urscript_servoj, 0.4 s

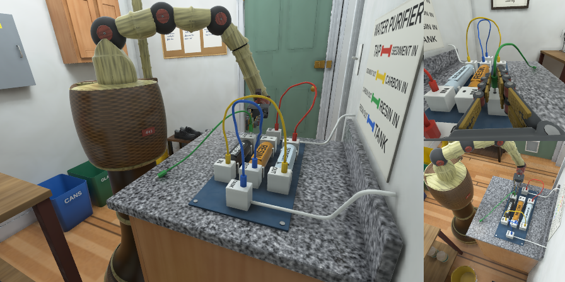R joints -51 77 7 73 -59 96 -22, 542 250 110, 33 -94 -11, -94 -34 3, 14. Torso joints 450. Base. Camera 955 -459 357, -62 70 -36, 76 64 -6
servoj([-0.8819, 1.3366, 0.1138, 1.2673, -1.0303, 1.6804, -0.3840])
rq_move(228)
set_torso([0.450])
set_base([0.000, 0.000, 0.0000])

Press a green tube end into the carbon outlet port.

servoj([-0.8810, 1.3441, 0.1145, 1.2612, -1.0313, 1.6790, -0.3831])
rq_move(255)
set_base([0.000, 0.000, -0.0001])
